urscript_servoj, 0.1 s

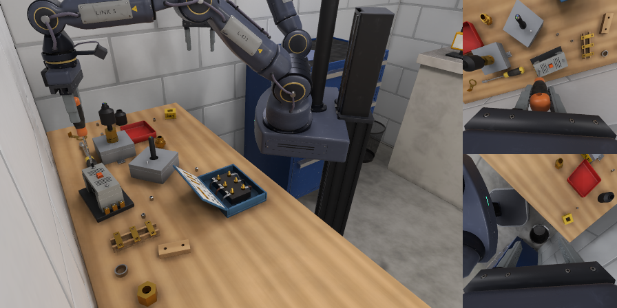R joints -7 27 37 94 -31 81 140, 401 -41 1143, 0 0 -100, 100 5 0, 76. L joints 9 45 -33 42 6 86 -8, 566 478 1096, 0 0 -100, -39 92 0, 33. Torso joints 578. Base. Camera 51 1092 1425, 17 -83 -53, -98 -20 0
servoj([-0.1253, 0.4753, 0.6512, 1.6363, -0.5398, 1.4091, 2.4405]) # right
rq_move(80) # right
servoj([0.1520, 0.7923, -0.5832, 0.7368, 0.1050, 1.5093, -0.1471]) # left
rq_move(178) # left
set_torso([0.578])
set_base([0.000, 0.000, 0.0000])

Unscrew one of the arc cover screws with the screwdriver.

servoj([-0.1263, 0.4750, 0.6517, 1.6320, -0.5389, 1.4137, 2.4395]) # right
servoj([0.1114, 0.8004, -0.6837, 0.7706, 0.1790, 1.4918, 0.3392]) # left
rq_move(255) # left
set_torso([0.576])
set_base([0.000, 0.000, -0.0004])
